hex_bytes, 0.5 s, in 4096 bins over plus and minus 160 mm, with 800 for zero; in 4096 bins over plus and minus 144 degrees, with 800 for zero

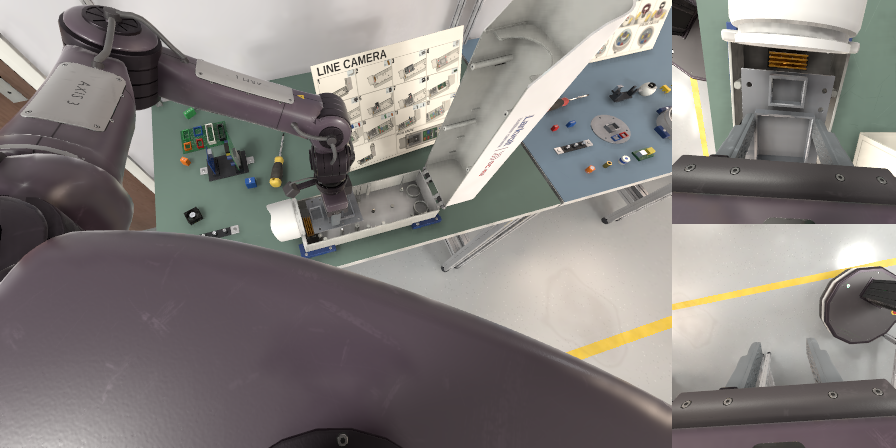R 525 547 -194, 0 100 0, -98 0 -18, 50. L -13 653 333, 0 100 0, -28 0 96, 64. Base. Head 20 66. Camera 1594, 0 91 41, 100 0 0

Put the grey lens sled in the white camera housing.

8008008008008008008AF7FE7FD8F880080080081E800800800800800
